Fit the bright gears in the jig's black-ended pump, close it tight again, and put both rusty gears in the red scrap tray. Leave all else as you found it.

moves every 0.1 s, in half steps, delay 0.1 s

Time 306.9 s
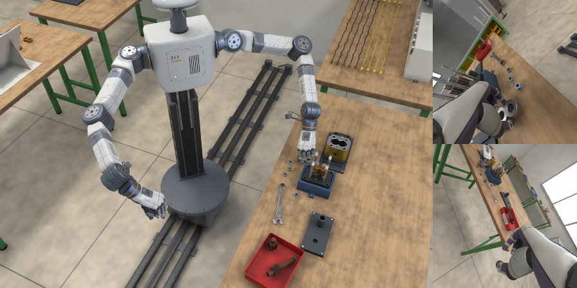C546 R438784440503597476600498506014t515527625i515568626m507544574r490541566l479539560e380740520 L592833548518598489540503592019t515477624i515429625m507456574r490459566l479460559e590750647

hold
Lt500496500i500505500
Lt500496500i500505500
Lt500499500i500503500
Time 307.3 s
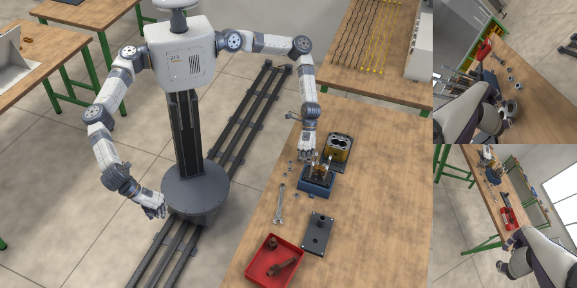C546 R438784440503597476600498506014t515527625i515568626m507544574r490541566l479539560e380740520 L592833548518598489540503592014t515473624i515434626m507456574r490459566l479460559e590750647

Lt501496499i501505498m500500498r500500498l500500499
Li501504498m500500497r500500497l500500497
Lt501494499i501505499m500500497
Lt500494499m500500497r500500497l500500498
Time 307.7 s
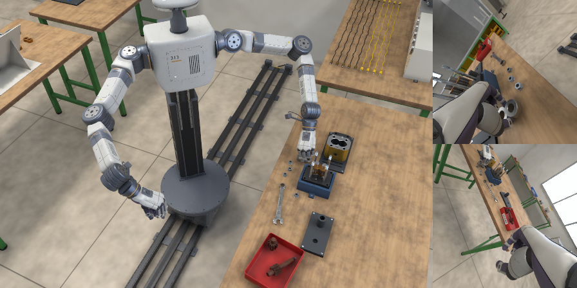C546 R438784440503597476600498506014t515527625i515568626m507544574r490541566l479539560e380740520 L592833548518598489540503592013t515473624i515435625m507456572r490459564l479460558e590750647

Lm500500497l500499498
Li500506499r499499498
hold
L501492499
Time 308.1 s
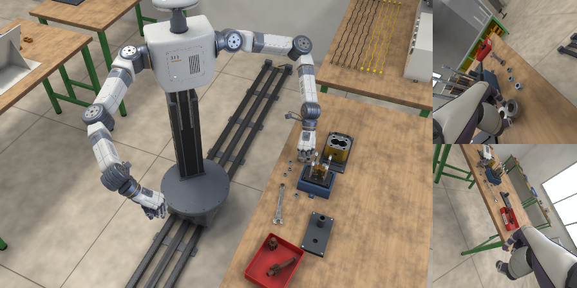C546 R438784440503597476600498506014t515527625i515568626m507544574r490541566l479539560e380740520 L592833548518598489540503592012t515472624i515435626m507456569r490459561l478459555e590750647

L501480499
L502456496
L502434493
L502412485t500494499m500500499
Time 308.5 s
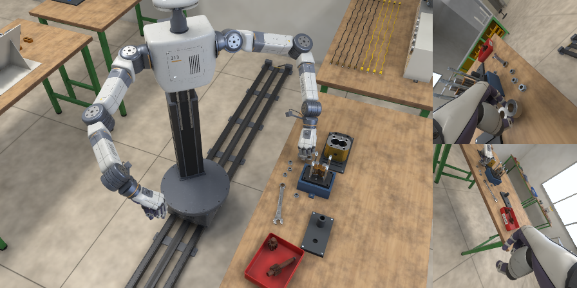C546 R438784440503597476600498506014t515527625i515568626m507544574r490541566l479539560e380740520 L592827547518598489540503592012t515473624i515436626m507456569r490459561l478459555e591748648

L502400479t500493498i501507498r500500499
L502396476t500492498i501508498m500500498r500499498l500500499
L505392473t501491498m500500497l500500498
L505394471t501490498i502509497r500499498l500499498
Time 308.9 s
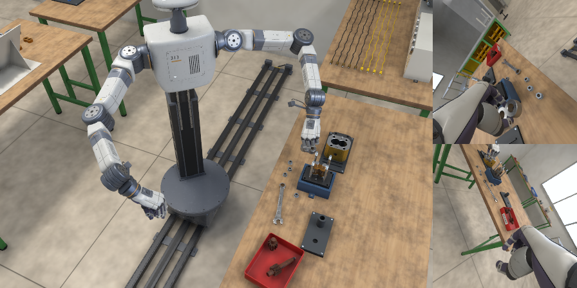C546 R438784440503597476600498506014t515527625i515568626m507544574r490541566l479539560e380740520 L593811544518598489540503592012t515472624i515436626m507456567r490459560l478459554e592742649

L506396468500502500500t501489498i502510497m500500497r500499498l501499498
L509404456m500499498r500499498
L512416440r500499498l500500499e503524438
L515438419l500500499
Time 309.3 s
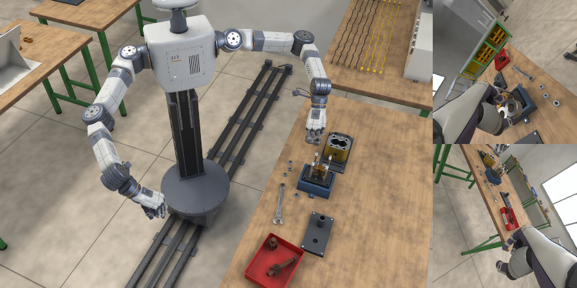C546 R438783440503597476600498506014t515527625i515568626m507544574r490541566l479539560e380740520 L594788536518598489541503591011t515472625i516436625m507455564r490457557l479458552e592742645

L517466403
L517498403
L515526413
L510544440500500500500
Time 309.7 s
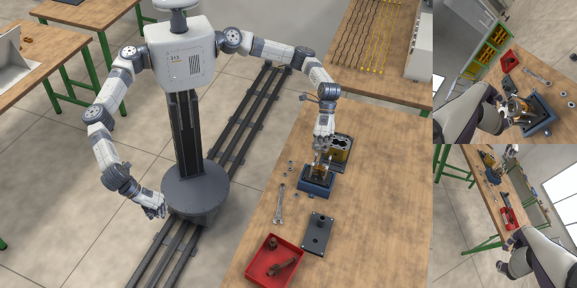C546 R438784439503597476600498506014t515527625i515568626m507544574r490541566l479539560e380740520 L598783518518598489541502591011t515472625i516436625m507455563r490457556l478458551e591749625

L506550468
L505542490
L503530500
L500516500
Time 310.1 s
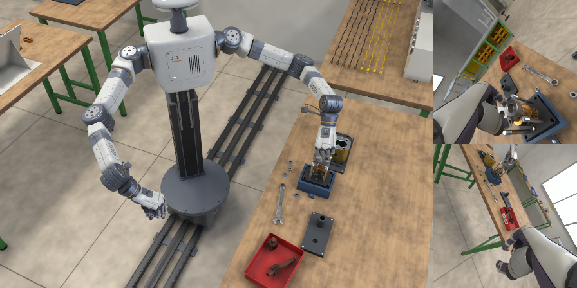C546 R438784439503597476600498506014t515527625i515568626m507544574r490541566l479539560e380740520 L599791511517598490541502591011t515472625i516436625m507455563r490457556l478458551e588754616

hold
hold
hold
hold
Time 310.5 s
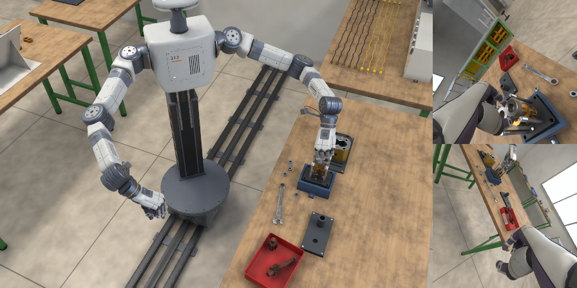C546 R438784440503597476600498506014t515527625i515568626m507544574r490541566l479539560e380740520 L599793511518598489541503591011t515472625i516436625m507455563r490457556l478458551e588755617

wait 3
L501502501
L501506501
L503510503500498500500
L500512503
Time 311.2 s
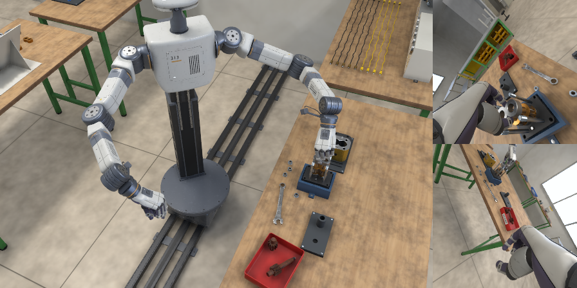C546 R438784440503597476600498506014t515527625i515568626m507544574r490541566l479539560e380740520 L599794511518598489541503591011t515472625i516436625m507455563r490457556l478458551e588755617

L500512503500498500500
L500512500
L500512500
L500512500
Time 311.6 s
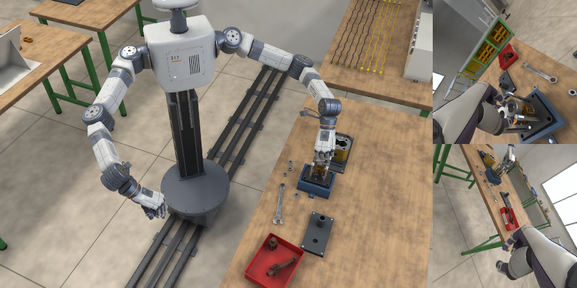C546 R438784440503597476600498506014t515527625i515568626m507544574r490541566l479539560e380740520 L599796512518598489540503592011t515472625i516436625m507455563r490457556l478458551e588756618

L500512500
L500512500
L500512500
L500512500
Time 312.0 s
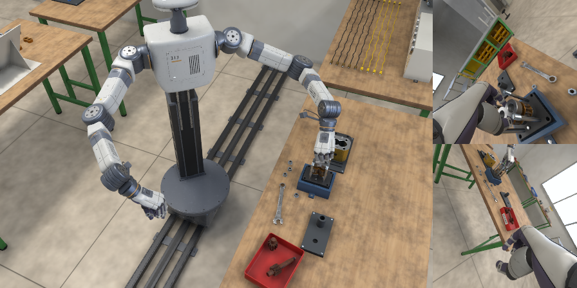C546 R438784440503597476600498506014t515527625i515568626m507544574r490541566l479539560e380740520 L599798512518598489540503592011t515472625i516436625m507455563r490457556l478458551e587757617

L499512499
L499510499500498500500
L500506500t502489497m500500499
hold
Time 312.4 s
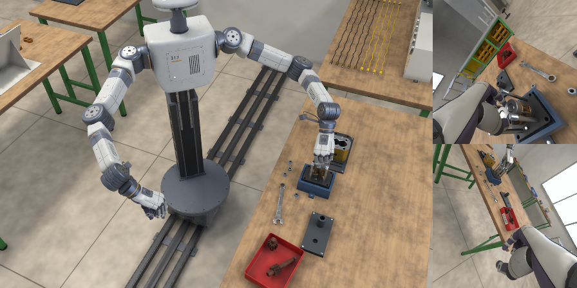C546 R438784440503597476600498506014t515527625i515568626m507544574r490541566l479539560e380740520 L599801512518598490539503592011t515472625i516436625m507455563r490457556l478458551e587758617

hold
hold
Lt501494499i501506499
Lt500499500i500501500
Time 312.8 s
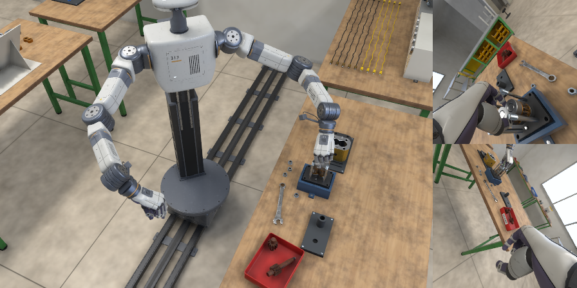C546 R438784440503597476600498506014t515527625i515568626m507544574r490541566l479539560e380740520 L599801512518598490539503592011t515471624i516436625m507455562r490457556l478458551e587758617

Lt500502500i500499500
Lt500503500i500497500
hold
hold
Lm500501503r500502502l500501502
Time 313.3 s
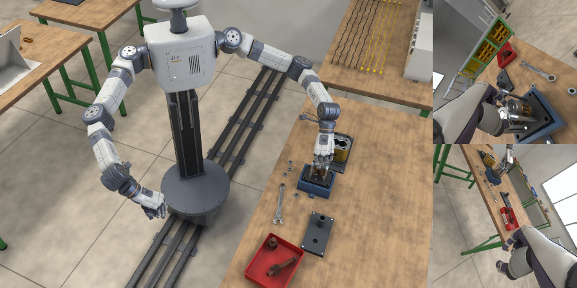C546 R438784440503597476600498506014t515527625i515568626m507544574r490541566l479539560e380740520 L599801512518598490539503592016t515475625i516432626m507455562r490457556l478458551e587758617

Lm500501506r500503504l501503503
L500490500r500502507l501502505
L500468500m499500506
L500448500i499500500m499500506r500500504l500500502
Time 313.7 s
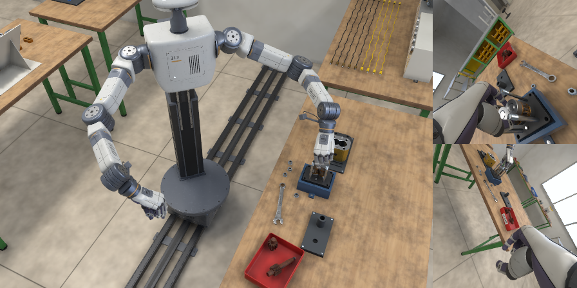C546 R438784440503597476600498506014t515527625i515568626m507544574r490541566l479539560e380740520 L599800512518598490539503592016t515475625i516432626m507456568r490460560l479461554e587757617

L500440500l500500502
L499446501r500500502
L500462500m500500501r500500502l500500502
L500478500m500500501
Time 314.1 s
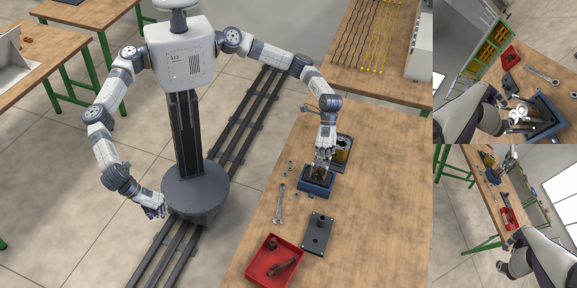C546 R438784440503597476600498506014t515527625i515568626m507544574r490541566l479539560e380740520 L599789512518598489539503592016t515475625i515432626m506456573r490460565l479461558e588754617

Ll500500501
hold
hold
Ll501500501
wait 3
Li500499500
Lt500506501i500491501m500499506r500501503
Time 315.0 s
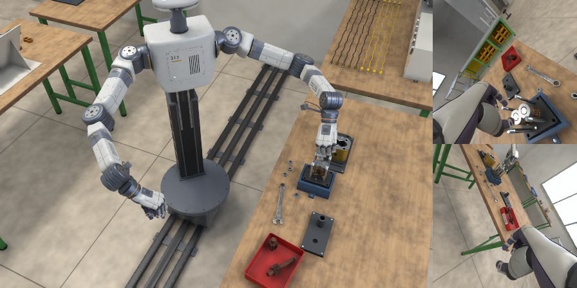C546 R438784440503597476600498506014t515527625i515568626m507544574r490541566l479539560e380740520 L599787512518598490539503592016t515475625i515432626m506457574r490460566l479461560e588753617

Lt499519502i501479502m499490530r500502518l501502510
Lt500530500i501471499m497463547r497481546l499495533
Lt500529497i503476497m498441540r496443550l495466546
Lt500519496i503484496m499449518r497439533l491437530
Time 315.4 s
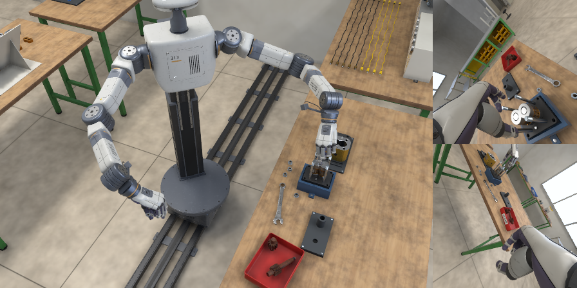C546 R438784440503597476600498506014t515527625i515568626m507544574r490541566l479539560e380740520 L599787512518598490539503592051t515494627i516410628m505445607r490460591l481463575e588753617

Lm500478502r500455507l494446508
Li503497499m500491499r501483498l499472495
Lr501492498l500489495
hold
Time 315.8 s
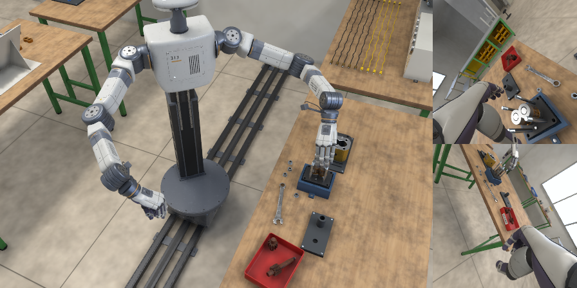C546 R438784440503597476600498506014t515527625i515568626m507544574r490541566l479539560e380740520 L599787512518598490539503592096t515512623i519394624m504397625r487396622l472401605e588753617

L509500510t500498501i501502501m500502500r500501500l500498499
L521498529501500501500
L539498554503502506500i500502501
L555498577505502509500
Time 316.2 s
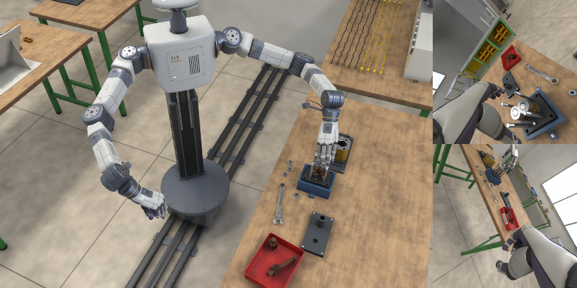C546 R438784439504597476600498506014t515527625i515568626m507544574r490541566l479539560e380740520 L601787514518598490539502592096t514511623i521395625m504396625r487395622l472397603e589753619

L568500592507502510500e514472563
L571504598507502510500
L568516592507502510500
L566532589507500510500
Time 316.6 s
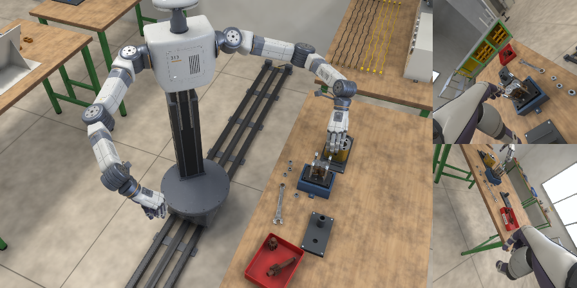C546 R438783440504597476600498506014t515527625i515568626m507544574r490541566l479539560e380740520 L614787533511599494540502591096t515510624i521396625m504396625r487396622l472397603e592748630

L560552580508500512500
L556570576508502512500
L544572560507502510500
L532560544504502507500
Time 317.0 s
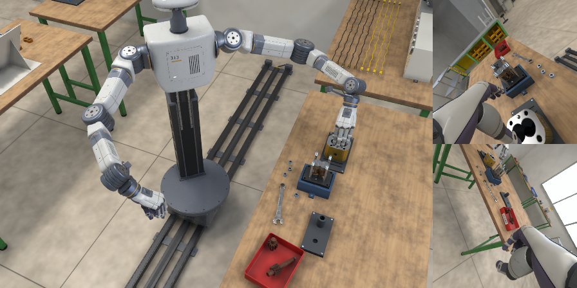C546 R438784440504597476600498506014t515527625i515568626m507544574r490541566l479539560e380740520 L626798549503600498541500591096t515510624i521396625m504396625r487396622l472397603e592747637

L519542526
L512524516501500501500
L507512507
hold
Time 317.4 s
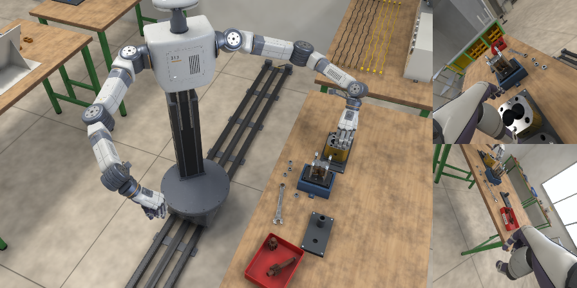C546 R438784440503597476600498506014t515527625i515568626m507544574r490541566l479539560e380740520 L630806554500600499542501591096t515510624i521396625m504396625r487396622l472397603e591750637

hold
hold
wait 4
L499514499501498501500
L496530498
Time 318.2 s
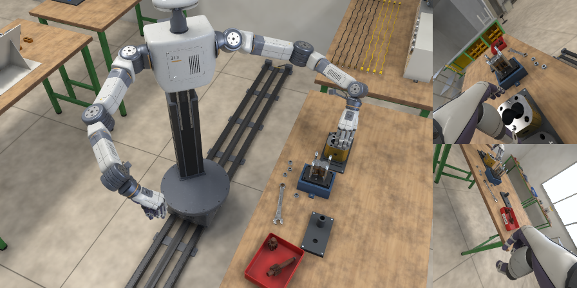C546 R438784440503597476600498506014t515527625i515568626m507544574r490541566l479539560e380740520 L630806554500600499541500591096t515510624i521396625m504396625r487396622l472397603e591750637

L496544498
L496548498
L499544499500498500500
L500534500
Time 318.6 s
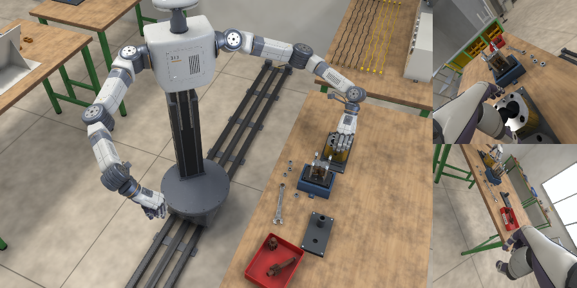C546 R438784440503597476600498506014t515527625i515568626m507544574r490541566l479539560e380740520 L629812554500600500541500591096t515510624i521396625m504396625r487396622l472397603e590753635

L500520500
hold
hold
Lt500495501i500505500m500506500r500505500l500504502
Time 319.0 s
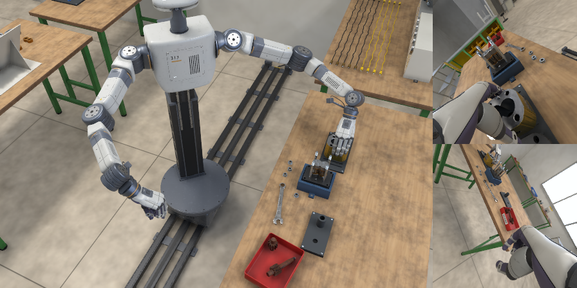C546 R438784440503597476600498506014t515527625i515568626m507544574r490541566l479539560e380740520 L629818554500600500540500592096t515510624i521396625m504396625r487396622l472397603e590756635

Lt500489501i500511500m500512500r500511500l501509504
Lt500487500i500512500m500512500r500511500
Lt500489500i500511500m500512500r500511500l500505502
Lt500494501i500504501m500501500r500504500l500504502
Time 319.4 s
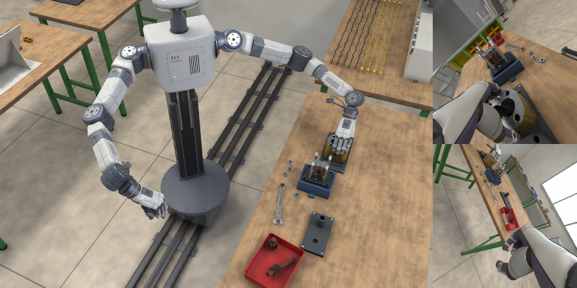C546 R438784440503597476600498506014t515527625i515568626m507544574r490541566l479539560e380740520 L629818554500600500540500592080t515501625i521406625m504406625r487406622l473405606e590755635

Lt501473501i500513501m500505500r500503500
Lt503452495i499523500m501510499r500505500
Lt503448492i499527499m501513499r500507500
Lt503448490i499530498m500517499l500503501
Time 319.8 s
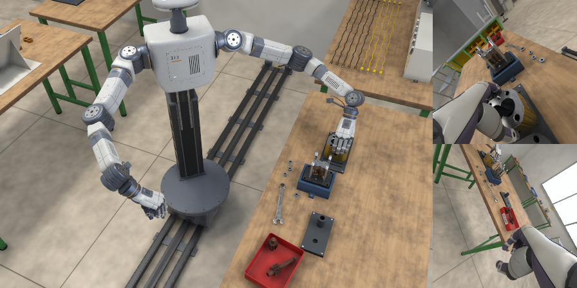C546 R438784440503597476600498506014t515527625i515568626m507544574r490541566l479539560e380740520 L629818554500600500540500592076t515498625i521407626m504407625r487407622l472408608e590755635

Lm500517498
Lr501508500
Ll501505501
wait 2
L500486500l500502501
